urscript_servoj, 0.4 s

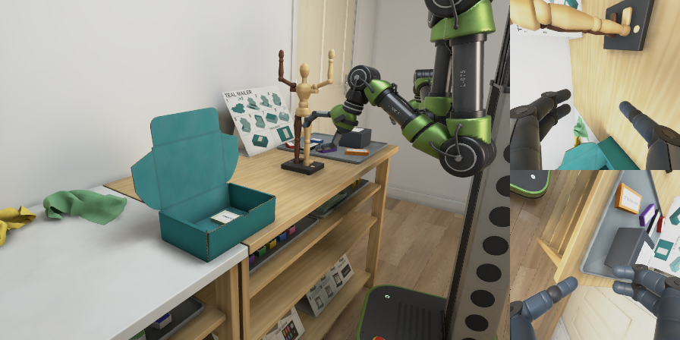R joints 79 -14 133 -2 -113 -99, 212 -468 99, 59 14 -79, 73 32 60, 42, tips 0 -30 129, 12 29 131, -12 29 130. L joints -23 -18 142 -10 -110 8, 433 126 171, 82 -8 -56, -54 18 -82, 68, tips 0 44 146, 12 -42 147, -12 -42 146. Torso joints 638. Base. Camera 126 1216 436, 41 -85 -32, -90 -43 -1
servoj([1.3748, -0.2527, 2.3230, -0.0351, -1.9787, -1.7355]) # right
rq_move(170) # right
set_thumb([0.000, -0.030, 0.129]) # right
set_index([0.012, 0.029, 0.131]) # right
set_middle([-0.012, 0.029, 0.130]) # right
servoj([-0.4062, -0.3088, 2.4830, -0.1732, -1.9265, 0.1388]) # left
rq_move(117) # left
set_thumb([0.000, 0.044, 0.146]) # left
set_index([0.012, -0.042, 0.147]) # left
set_middle([-0.012, -0.042, 0.146]) # left
set_torso([0.638])
set_base([0.000, 0.000, 0.0000])

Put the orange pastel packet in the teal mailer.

rq_move(171) # right
set_index([0.012, 0.030, 0.131]) # right
servoj([-0.6600, -0.2872, 2.4053, -0.1793, -1.8813, 0.7265]) # left
set_thumb([0.000, 0.043, 0.146]) # left
set_middle([-0.012, -0.043, 0.146]) # left
set_base([0.000, 0.000, 0.0002])
